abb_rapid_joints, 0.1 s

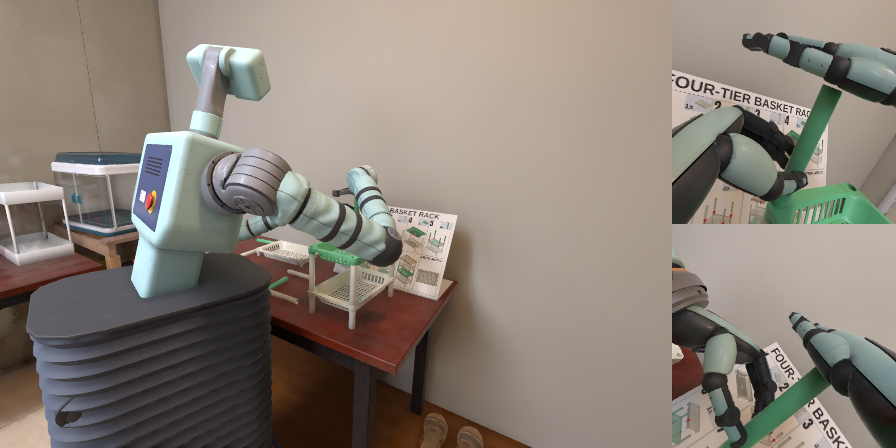R joints 67 32 -34 101 62 -64 32, 614 29 898, 31 34 -89, 59 66 47, 25, tips 47 87 62, 22 120 82, 4 129 86. L joints 41 25 -22 106 45 -40 84, 604 14 864, 20 -93 -30, -98 -16 -14, 12, tips 13 -25 104, 20 -51 106, 5 -49 106. Torso joints 133. Base. Camera -164 -785 1109, 63 74 -24, 76 -64 2
T_ROB_R: MoveAbsJ [66.8,31.6,-33.9,101.5,61.7,-64.2,32.3], vmax, fine, tool0;
T_ROB_R: g_MoveTo 24.6;
T_ROB_R: Set_thumb [46.9,87.3,62.4];
T_ROB_R: Set_index [22.3,120.3,81.7];
T_ROB_R: Set_middle [3.9,128.8,85.9];
T_ROB_L: MoveAbsJ [40.8,25.3,-21.7,106.5,44.7,-40.5,84.4], vmax, fine, tool0;
T_ROB_L: g_MoveTo 12.2;
T_ROB_L: Set_thumb [13.0,-24.9,104.4];
T_ROB_L: Set_index [20.1,-50.9,105.6];
T_ROB_L: Set_middle [5.4,-48.5,105.7];
Set_torso [132.8];
Set_base [0.0,0.0,0.0];

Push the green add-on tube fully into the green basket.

T_ROB_R: MoveAbsJ [66.4,31.4,-34.0,101.0,61.3,-63.4,31.7], vmax, fine, tool0;
T_ROB_R: g_MoveTo 24.9;
T_ROB_R: Set_thumb [47.0,86.8,62.8];
T_ROB_R: Set_index [22.2,120.3,81.8];
T_ROB_R: Set_middle [3.7,129.6,85.2];
T_ROB_L: MoveAbsJ [41.0,25.2,-21.8,106.6,44.2,-41.3,84.4], vmax, fine, tool0;
T_ROB_L: g_MoveTo 0.3;
T_ROB_L: Set_thumb [13.9,-40.8,99.4];
T_ROB_L: Set_index [18.3,-42.7,103.2];
T_ROB_L: Set_middle [4.7,-41.3,102.5];
Set_base [-0.2,0.0,0.0];
